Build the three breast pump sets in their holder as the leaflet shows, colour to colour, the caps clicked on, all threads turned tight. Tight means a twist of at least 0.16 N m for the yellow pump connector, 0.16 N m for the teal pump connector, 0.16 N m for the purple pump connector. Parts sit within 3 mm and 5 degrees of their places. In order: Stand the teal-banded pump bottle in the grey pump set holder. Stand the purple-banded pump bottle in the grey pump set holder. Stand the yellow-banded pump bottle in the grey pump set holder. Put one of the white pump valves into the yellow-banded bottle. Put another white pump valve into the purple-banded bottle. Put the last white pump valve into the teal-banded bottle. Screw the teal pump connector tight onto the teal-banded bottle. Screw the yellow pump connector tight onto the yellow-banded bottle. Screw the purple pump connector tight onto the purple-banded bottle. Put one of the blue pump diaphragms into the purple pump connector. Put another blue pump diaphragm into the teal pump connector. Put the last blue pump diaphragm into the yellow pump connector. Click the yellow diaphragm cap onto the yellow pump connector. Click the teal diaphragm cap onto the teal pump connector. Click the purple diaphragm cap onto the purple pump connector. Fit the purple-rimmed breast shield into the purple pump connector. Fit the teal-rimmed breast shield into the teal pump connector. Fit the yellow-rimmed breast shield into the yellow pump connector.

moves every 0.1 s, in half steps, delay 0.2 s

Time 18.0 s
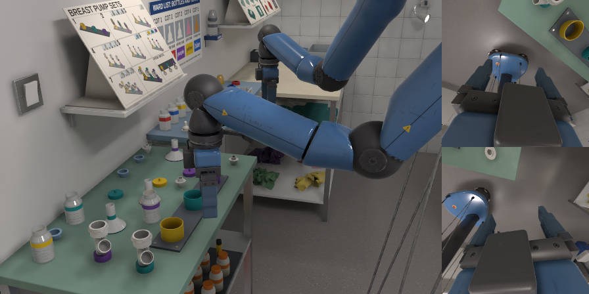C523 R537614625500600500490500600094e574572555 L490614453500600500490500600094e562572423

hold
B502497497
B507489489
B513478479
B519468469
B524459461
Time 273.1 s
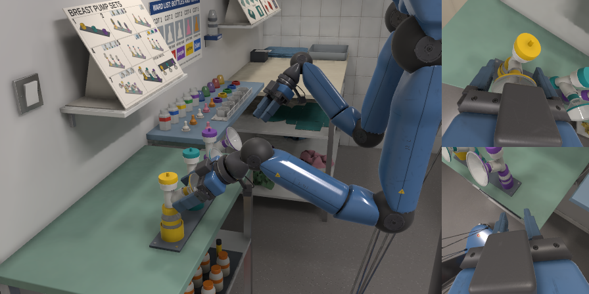C523 R528620604438571467453500588037e612625579 L471631495421556525515478596084e590627464

L515414476498502500500
L522418467496508499500
L527436455491516496500
L533474446480534494500
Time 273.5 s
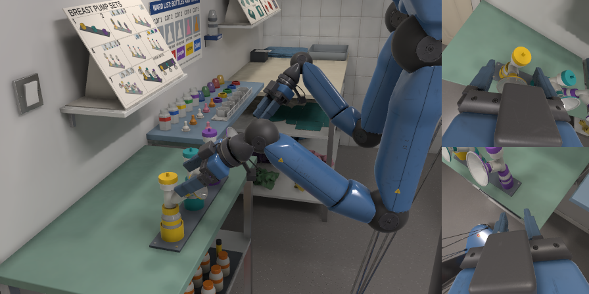C523 R528620604438571467453500588037e612625579 L473617491421556525516479596084e586627464

L540512438472552492500
L540536438471558490500
L533546446474552491500
L521544465483532496500
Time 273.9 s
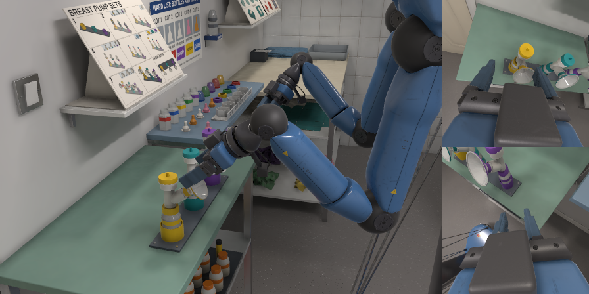C523 R528620604438571467453500588037e612625579 L481610479431563535539491592084e580626462

L509536486
L503520497
hold
hold
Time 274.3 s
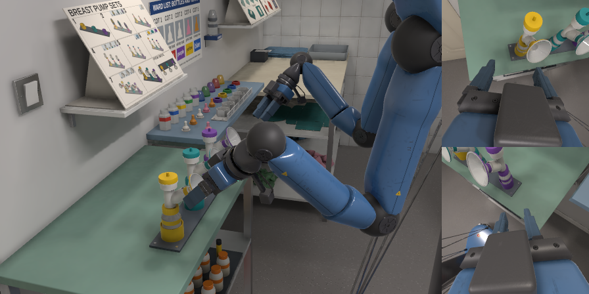C523 R528620603438571467453500588037e612625579 L485619471444571543561500579084e581626460

hold
hold
L500500500
hold
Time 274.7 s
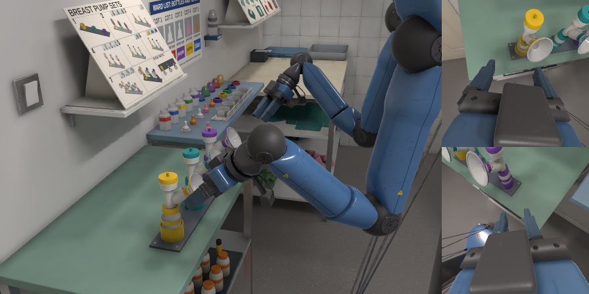C523 R528620604438571467453500588037e612625579 L486620471444571542560500580084e581626460

hold
hold
hold
hold
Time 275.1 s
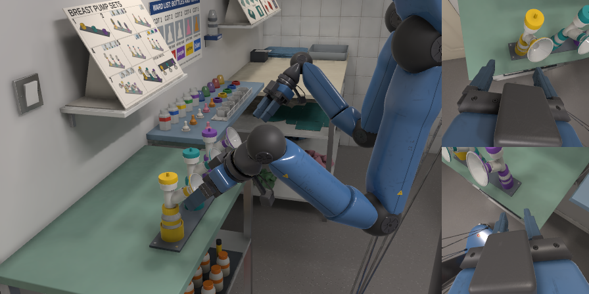C523 R528620604438571467453500588037e612625579 L486620471444571542560500580084e581626460

hold
hold
hold
hold
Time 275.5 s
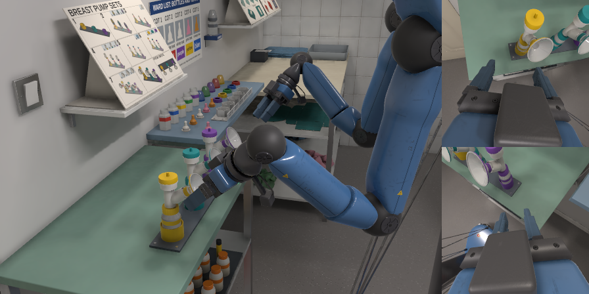C523 R528620603438571467453500588037e612625579 L486620471444571542560500580084e581626460

done
